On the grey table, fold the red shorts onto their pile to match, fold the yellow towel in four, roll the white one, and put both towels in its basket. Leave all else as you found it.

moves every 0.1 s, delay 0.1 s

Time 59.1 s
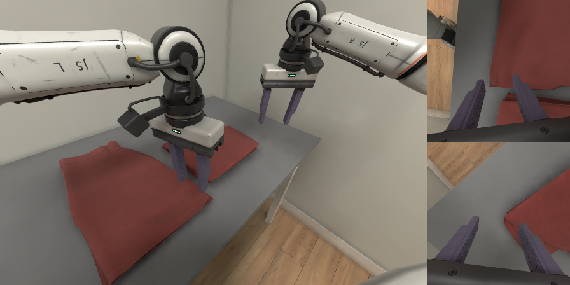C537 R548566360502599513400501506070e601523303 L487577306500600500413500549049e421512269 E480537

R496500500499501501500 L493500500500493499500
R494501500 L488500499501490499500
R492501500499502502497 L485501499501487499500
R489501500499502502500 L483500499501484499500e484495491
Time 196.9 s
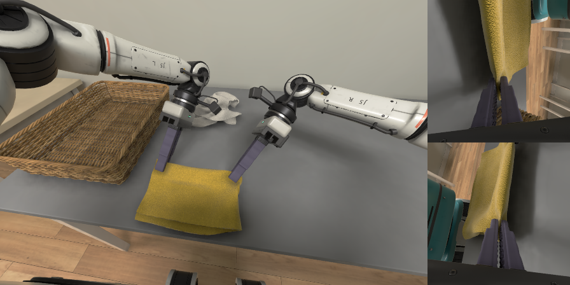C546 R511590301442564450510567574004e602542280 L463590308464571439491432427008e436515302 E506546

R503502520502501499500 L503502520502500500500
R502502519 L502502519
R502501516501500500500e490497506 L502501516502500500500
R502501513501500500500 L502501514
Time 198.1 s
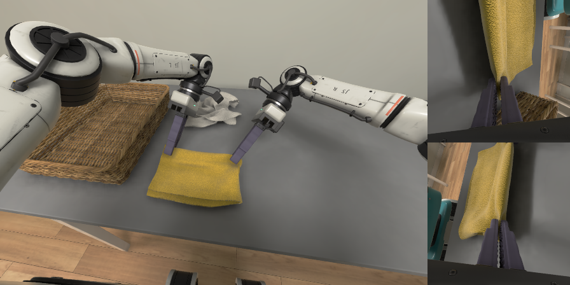C546 R513591315442566453510564576004e594542285 L465591323464573442491435424008e445522304 E506546

R500500501500500500507 L500500501501500500503
R501499502500500500525 L500499502500501500522
R501496506 L501496506501501499500
R501492510502500500528 L501493511503500499521e508494497
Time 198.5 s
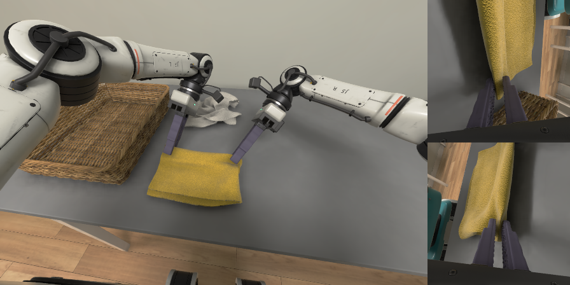C546 R513591316442566453510564576011e594542285 L465591323464573442490436424018e446522304 E506546

R502487513505500500500 L501487513505500499500
R503482514508500499532 L503482513508500499504
R501479512511500499500 L502480512512500499500
R500479509514500499500 L501479509515500499500
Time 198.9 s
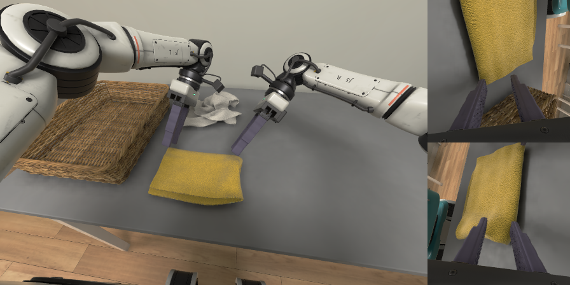C546 R514585321442569457510558580043e593538286 L466585328465578448489442419043e448517302 E506546

R501480507516500498500 L501479507515500498500
R502480507516500497500 L501480507515500497500
R505480507515500495500e509477492 L500480509514500495500
R508480506514499493500e506475492 L500480510513500493503
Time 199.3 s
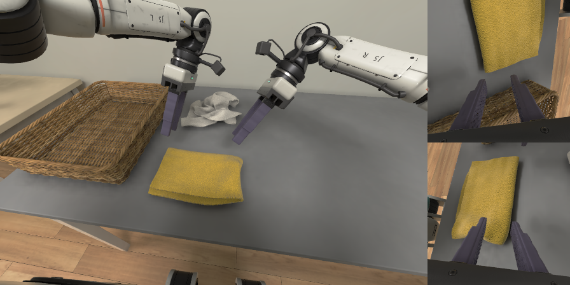C546 R514576325444579475512538592043e598530283 L466576332468589468488462408043e440503297 E506546

R513482506513498491500 L499482509512501491500
R519485507511497490500 L498484509510501489500
R523487507509496489500 L497486510509501488500e465494490
R524489506509496488500 L496488509508501488500e465499491
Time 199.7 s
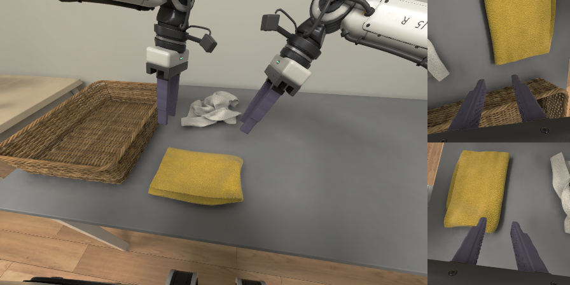C546 R520568328456589490513517598043e600520279 L466568336480597485483482403046e429494291 E506546

R523490505508496488500 L495490508506501488500e469500491
R523492504506496489500 L496492507505501489500
R520494504504497490500 L497494506504501490500
R517496504503498492500 L497495505503501492500
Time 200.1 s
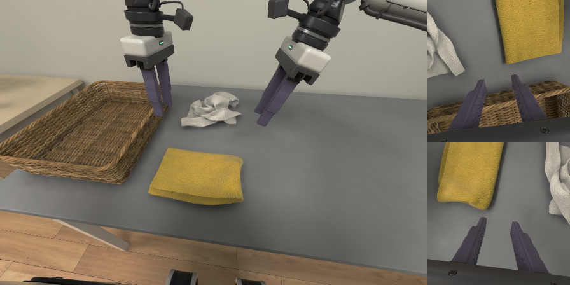C546 R531563330472596499508503600043e600514277 L464563340498600496480496402046e415494287 E506546

R513497503502498494500 L498496504502501494500
R510498502502499495500 L499498503501501495500
R505499501501499497500
hold
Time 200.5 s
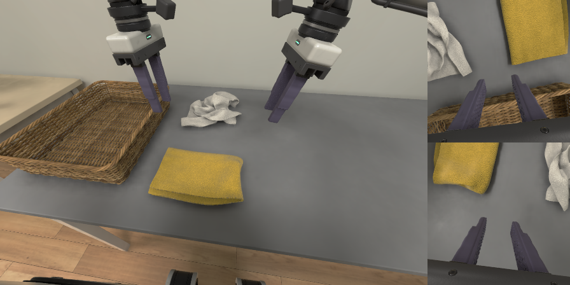C546 R537562331482598502506499600043e599511276 L463561342508600500478501402046e408495285 E506546

L500500500
hold
hold
R501501503502498499500
R502502507504496497500
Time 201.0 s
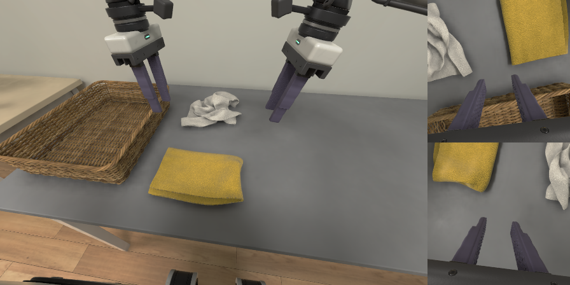C546 R537562331483598502505499600043e599511276 L463561342509600499478501403046e408496285 E506546

R502503512506494496500
R502504516508492496497
R503507519510491496500
R502509521512489496500
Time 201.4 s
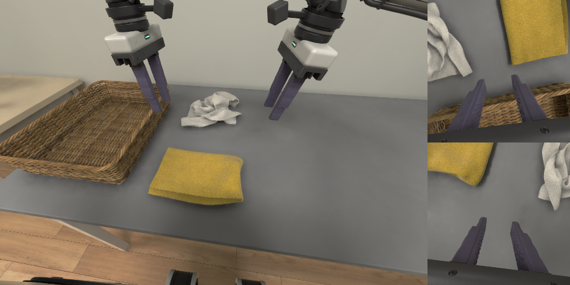C546 R538563336487599510496490599043e598511277 L463561342509600499478501403046e408496285 E506546

R501510523512488496500
R500511524512488497496
R498513524511487499500
R497514524511487500500
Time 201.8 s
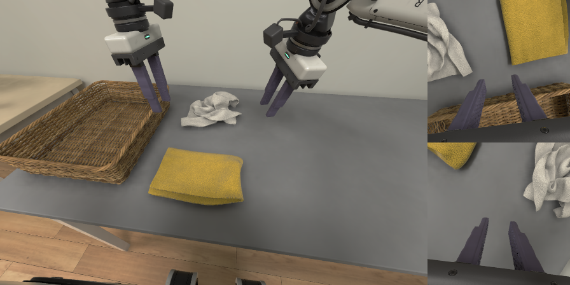C546 R538568346490596525477473594036e599514278 L463561342509600499478501403046e408496285 E506546

R496514524511487501500
R494516524511487503497e507514500
R493518524510487504500e507516500
R492520522509487504500e506520501
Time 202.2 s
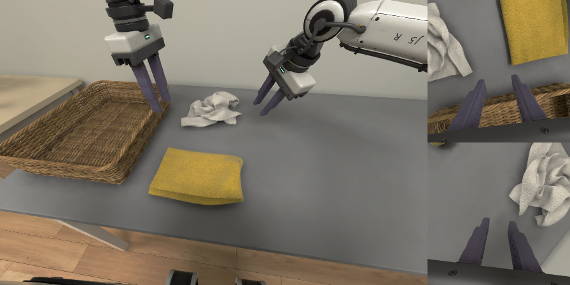C546 R536574357482591538460458581033e601520278 L463561342509600499478501403046e408496285 E506546

R491520521509487505500e505521501
R491519519508488506500
R493517516506490506500
R493515513504492505500
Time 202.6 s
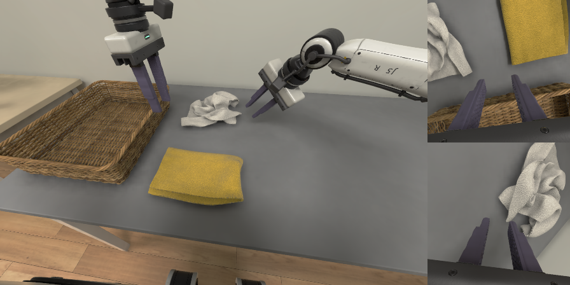C546 R533583366467584544448445566033e603528279 L463561342509600499478501403046e408496285 E506546

R494511509503494504500
R496508506503496503500
R499504503
R500501501
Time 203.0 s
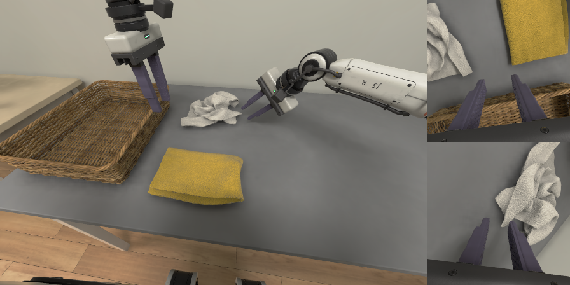C546 R530588371458579544446439557033e603535280 L463561342509600499478501403046e408496285 E506546

hold
hold
R499501501500499500500
R497503504500499500497
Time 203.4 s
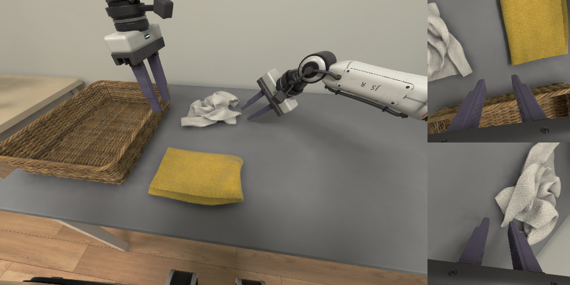C546 R530589371457579545446438557033e603535280 L463561342509600499478501403046e408496285 E506546

R496505506
R496505507
R495506508
R494507509
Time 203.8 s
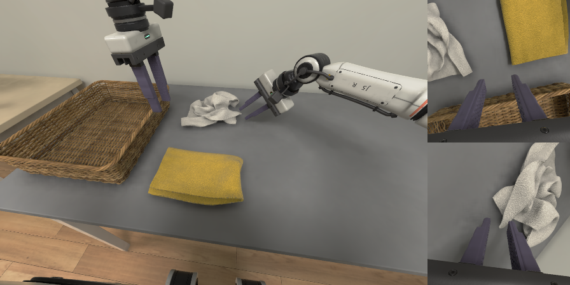C546 R529590374457579544445438557030e600536282 L463561342509600499478501403046e408496285 E506546

R494506509
R493505508
R494505507
R495504505
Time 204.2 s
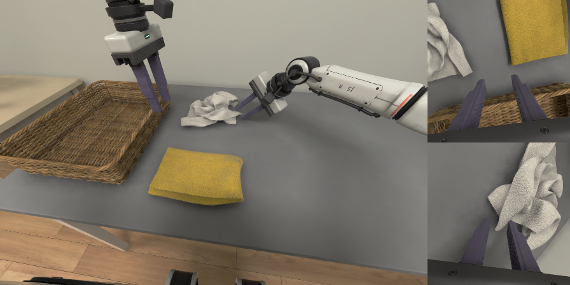C546 R526593378457579544445438557030e596538284 L463561342509600499478501403046e408496285 E506546

R496503504500500500500
R497502503
R498501501
hold
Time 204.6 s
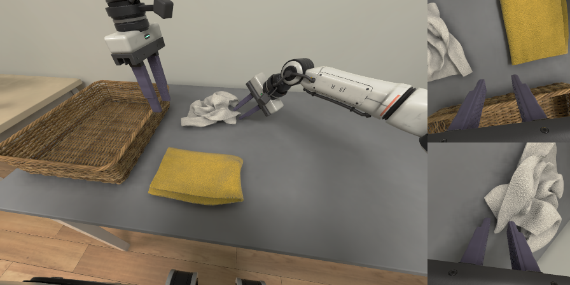C546 R524595379457579544445438557030e593539286 L463561342509600499478501403046e408496285 E506546

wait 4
R501499500
hold
hold
hold
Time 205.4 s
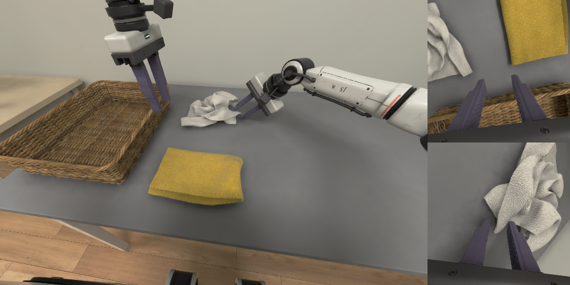C546 R524594379457579544445438557030e593539286 L463561342509600499478501403046e408496285 E506546

R500501501500500500496
R499501501500500500492
hold
R499501500500500500484
R499503501
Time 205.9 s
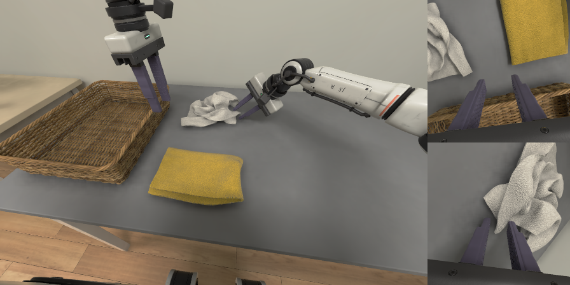C546 R524595379457579544445438557024e593539286 L463561342509600499478501403046e408496285 E506546

R499503501500500500493
R499502501
R499502501500500499497
R499502500
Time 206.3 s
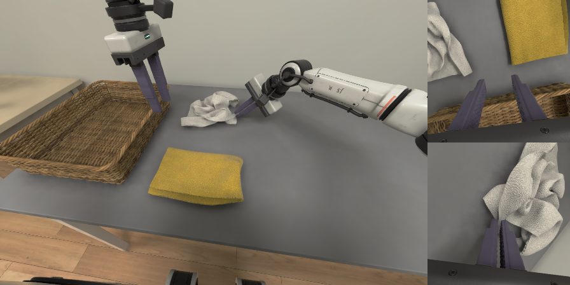C546 R523596380457579544445438557003e592540286 L463561342509600499478501403046e408496285 E506546

R499502500500500500504
hold
R500502500
R500502500500500500495
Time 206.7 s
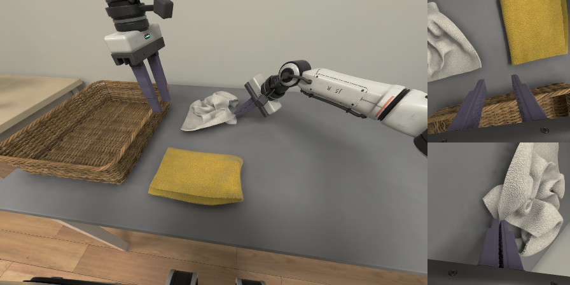C546 R523596380457579544445438557004e592540286 L463561342509600499478501403046e408496285 E506546

hold
hold
hold
R500502500
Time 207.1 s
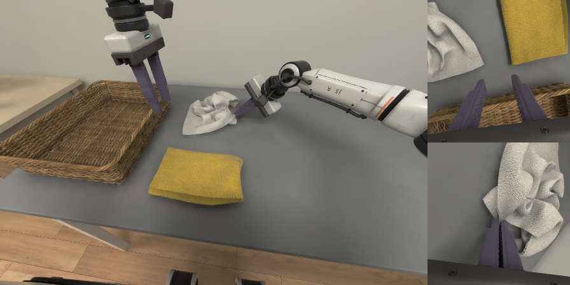C546 R523596380457579545445438556002e592540286 L463561342509600499478501403046e408496285 E506546

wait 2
L503504503500499501500
L506508506500498502497
L508513510500498502500
L509517512500497503500
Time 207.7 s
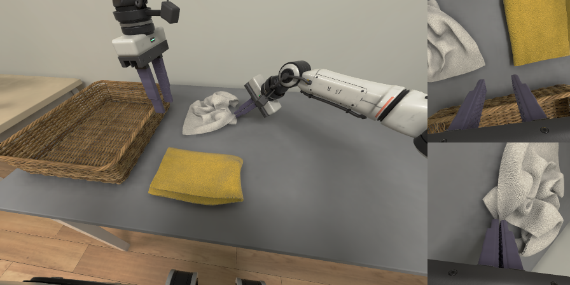C546 R523596380457579545445438556002e592540286 L464564344507600499480501402046e410496287 E506546

L511521513500496504500
L512524513501495503500
L511526513501495503500
L510527513501495502500e518509511
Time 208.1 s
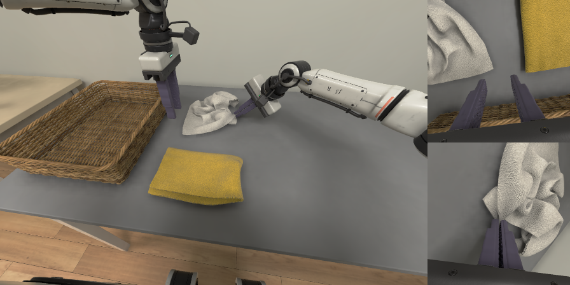C546 R523596380457579545445438556002e592540286 L469573349502600500486500401043e418499292 E506546

L509529511500495501500
L507529509500495500497
L505529507501496500500e502520510
L504526505501497500500
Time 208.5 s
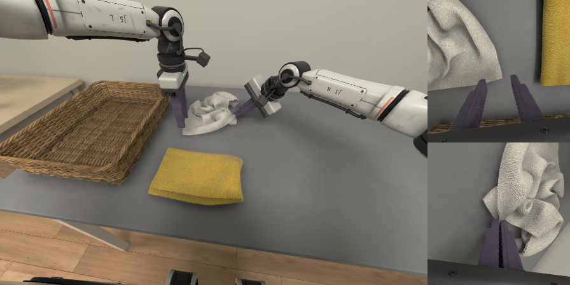C546 R523596380457579545445438556002e592540286 L473586354500600499494499400043e425505297 E506546

L502523503
L501519502
L501515501
L500511500
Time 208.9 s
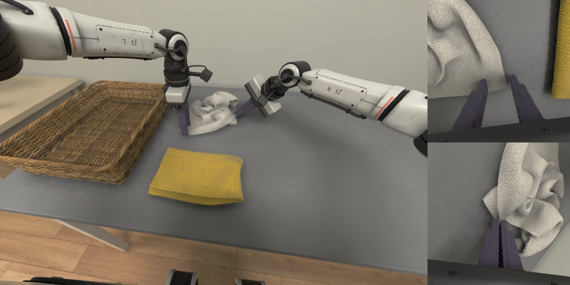C546 R523596380457579545445438556002e592540286 L474596355500600500496500400040e425511300 E506546

L500505500
hold
hold
L500501500
hold
hold
L500501500
hold
L500502500
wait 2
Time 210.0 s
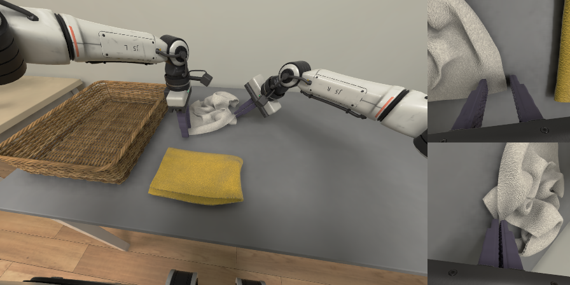C546 R523596380457579545445438556002e592540286 L474598355500600500495500400040e425513300 E506546

L500501500500500500495
L500501501
L500501501499500500489
L500501502
L500501503500500500490
L500501503
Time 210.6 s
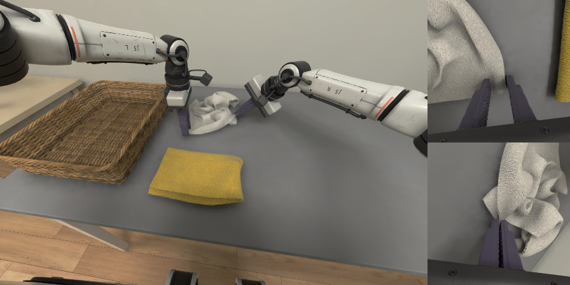C546 R523596380457579545445438556002e592540286 L474598355500600500496500400029e426513300 E506546

L500501503500500500497
L500501503
L500501503500500500493
L500501503
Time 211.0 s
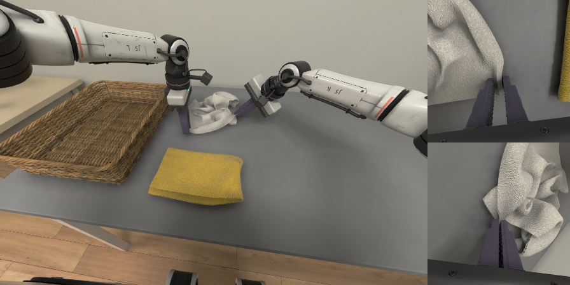C546 R523596380457579545445438556002e592540286 L474598357500600500495500400017e426514301 E506546

L500501503500500500497
L500501503
L500501503
L500501504
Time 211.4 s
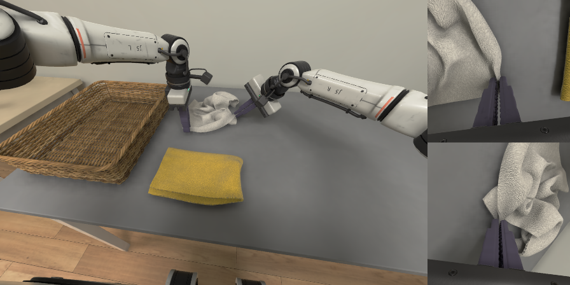C545 R523596380457579545445438556002e592540286 L474598358500600500495500400005e427514301 E506546

hold
L500502502
L500501502
hold
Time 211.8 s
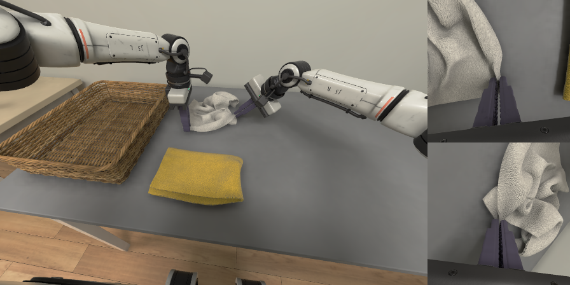C545 R523596380457579545445438556002e592540286 L474598359500600500495500400005e428515301 E506546

L500502501
hold
hold
R501495500 L500495501501500499500
R502488500 L499487502502500499500
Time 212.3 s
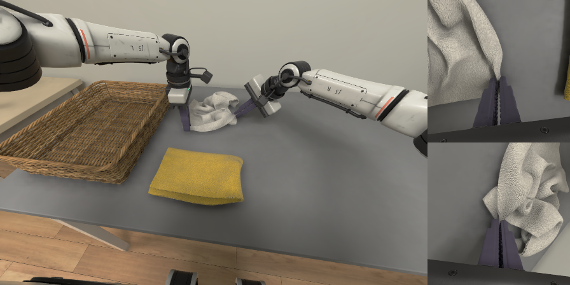C545 R523596380457579544445438556002e592540286 L474598359500600500495500400005e428515301 E506546

R503479500 L499478504504501498500
R505472499 L500472505506502497500
R507467498500503500500 L500467507508502496500
R508465498500507500500 L501464509509502496500
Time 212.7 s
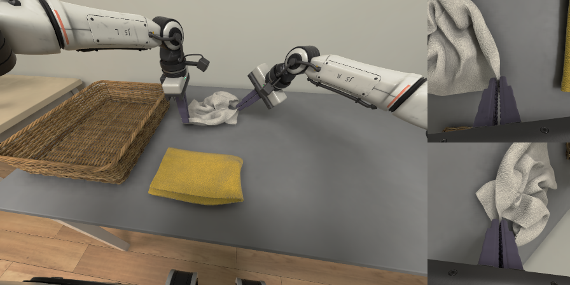C546 R525586380458579545446438557002e593536286 L474588361504600508494508401005e424510299 E506546

R508467497500512500500 L502466509509502497500
R508471496500515500500 L503471509509501497500
R508474496501517501500 L503474509509501497500
R508476496501518501500 L503476509508501498500e495487491
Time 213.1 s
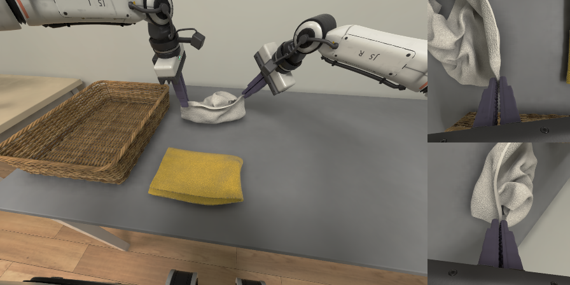C546 R529572378467578552457438566002e596527283 L475573365509597522492522403005e419504295 E506546

R508476496500517500500 L503476509509501498500
R509474497500517500500 L503474509510502498500
R508470497501516501500e495477495 L503469511511502497500
R508466497501514501500 L504464512513501497500
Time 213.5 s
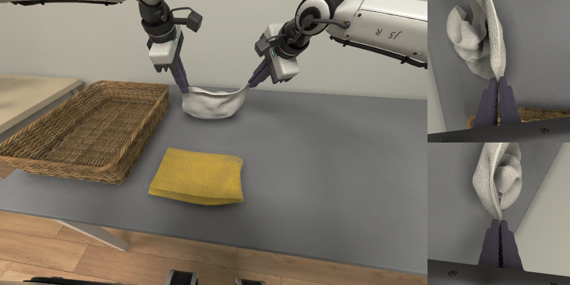C546 R532560377481578560476437574002e596518281 L476562369513593535491536407005e416499291 E506546

R508463499503511501500 L505461513515501497500
R508461501505509502500 L505460513515501497500
R508461501507508502500 L504460513516501498500e495485487
R508461501509508502500 L505460512517501498500
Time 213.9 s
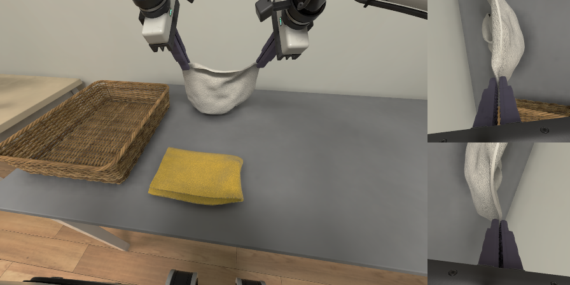C546 R536541376491573568491431572002e594507277 L478542375518580557492559420005e412492284 E506546

R507461501511507503500 L505460511517501497500
R506462502511506503500 L504461512516500497500
R506464503511504503500 L504463512516500498500
R506467503512503503500 L504466510515500498500
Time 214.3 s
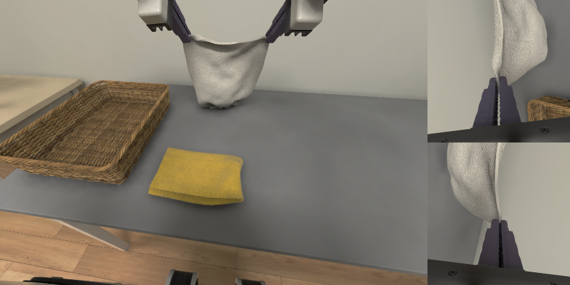C546 R539527377494562578500421562002e596504275 L480527380521565573494575435005e411489281 E506546

R505471502511502503500 L503471508513500498500e500492491
R503476501509502502500 L503476507511500499500
R502482501506501501500 L502481505508500499500
R501488501504500501500 L501487503506500499500
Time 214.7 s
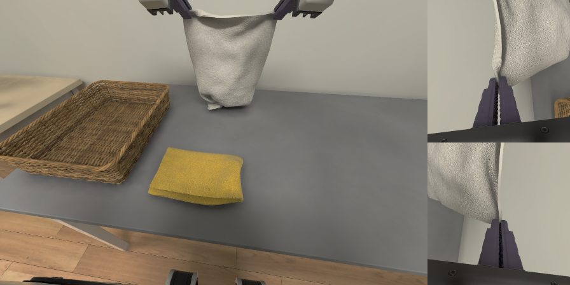C546 R541514378495549587504413549002e599501271 L481514384522549584495587450005e410485277 E506546

R501494501503500500500 L501493502
hold
R500500501 L500500500
hold
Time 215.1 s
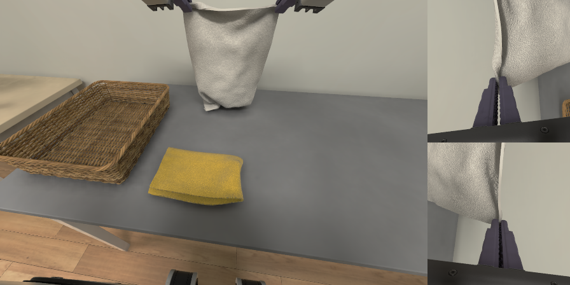C546 R541512378495547588504412547002e599501271 L482512384523547586496588453005e410485276 E506546

R500500500
hold
hold
hold
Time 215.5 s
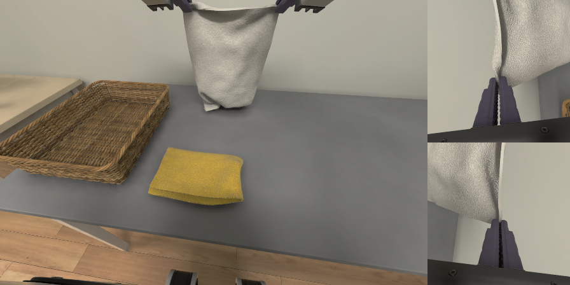C546 R541512378495547588504412547002e599501271 L482512384523547585496588453005e410485276 E506546

hold
hold
R500498500e500495498 L500499500
R500494500e500491498 L500494500e500494500
R499488499e500488500 L500488500e500488500
